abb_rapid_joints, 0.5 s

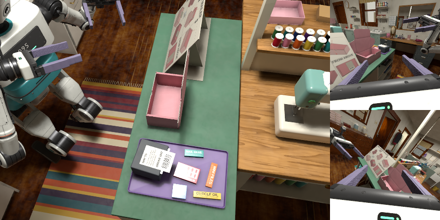R joints 65 18 -20 132 -111 83 1, 397 28 341, 44 88 -20, 87 -35 35, 128. L joints -11 33 70 141 -65 86 -6, 319 298 211, 73 -66 -19, -62 -75 21, 128. Torso joints 212. Base. Camera 991 -336 1016, -27 42 -87, 87 50 -2
T_ROB_R: MoveAbsJ [64.9,18.0,-19.6,131.5,-111.3,83.0,1.3], vmax, fine, tool0;
T_ROB_R: g_MoveTo 128.0;
T_ROB_L: MoveAbsJ [-11.3,33.2,70.3,140.9,-64.8,86.2,-6.2], vmax, fine, tool0;
T_ROB_L: g_MoveTo 128.0;
Set_torso [211.6];
Set_base [0.0,0.0,0.0];

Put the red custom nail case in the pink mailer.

T_ROB_R: MoveAbsJ [64.9,18.0,-19.7,131.4,-111.3,82.9,1.2], vmax, fine, tool0;
T_ROB_L: MoveAbsJ [-11.3,33.2,70.3,140.9,-64.8,86.3,-6.2], vmax, fine, tool0;
Set_base [110.2,9.6,10.0];
